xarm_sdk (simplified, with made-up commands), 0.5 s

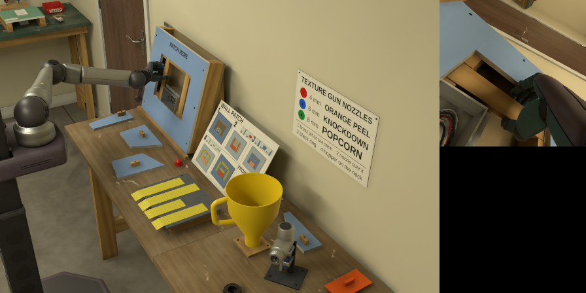R 749 360 239, 97 3 -25, -4 100 -2, 32, tips 16 22 124, 21 69 126, 4 69 126, -13 69 122, -28 64 109. Base. Camera -237 -1825 1334, 43 73 -53, 86 -50 1
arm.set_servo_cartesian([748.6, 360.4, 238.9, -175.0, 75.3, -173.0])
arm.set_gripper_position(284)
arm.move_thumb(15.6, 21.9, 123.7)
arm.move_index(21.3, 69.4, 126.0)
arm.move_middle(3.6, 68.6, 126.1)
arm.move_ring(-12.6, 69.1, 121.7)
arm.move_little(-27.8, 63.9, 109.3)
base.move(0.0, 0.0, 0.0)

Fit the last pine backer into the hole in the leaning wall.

arm.set_servo_cartesian([749.6, 358.5, 239.3, -174.9, 74.8, -174.1])
arm.set_gripper_position(463)
arm.move_thumb(15.6, 14.5, 123.8)
arm.move_index(21.4, 80.5, 124.9)
arm.move_middle(3.9, 81.9, 124.5)
arm.move_ring(-12.6, 82.1, 121.6)
arm.move_little(-27.0, 82.2, 108.8)
base.move(-0.9, -0.5, 0.0)
